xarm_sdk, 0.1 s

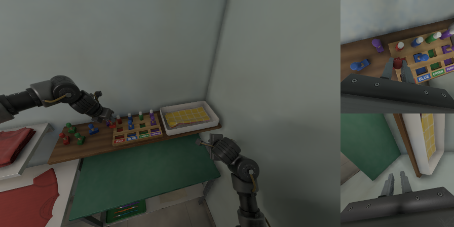R 534 -205 1084, 67 -4 -74, 74 -3 67, 18. L 644 326 1151, 44 -10 -89, -23 -97 0, 22. Base. Head 0 41. Camera 134 0 1645, 75 0 -66, 0 -100 0
right.set_servo_cartesian([533.8, -205.1, 1084.3, 138.1, 0.2, 87.2])
right.set_gripper_position(143)
left.set_servo_cartesian([644.1, 326.3, 1151.0, -180.0, -26.9, -13.1])
left.set_gripper_position(167)
base.move(0.0, 0.0, 0.0)
head.move(0.1, 41.4)

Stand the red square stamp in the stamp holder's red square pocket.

right.set_servo_cartesian([533.7, -205.2, 1084.3, 138.1, 0.2, 87.2])
left.set_servo_cartesian([644.4, 308.6, 1147.8, -180.0, -26.9, -15.1])
left.set_gripper_position(123)
